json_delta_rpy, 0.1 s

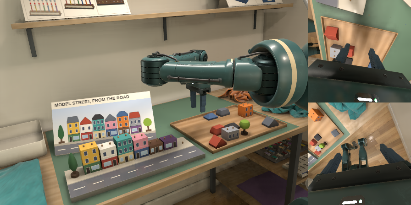R 347 -261 1098, 1 12 -99, -12 -99 -12, 110. L 411 299 912, -1 1 -100, 96 28 0, 55. Base. Camera -556 619 1290, 94 -13 -32, -16 -98 -7

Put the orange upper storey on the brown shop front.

{"left": {"position": {"x": 9.9, "y": -21.6, "z": -2.5}}}
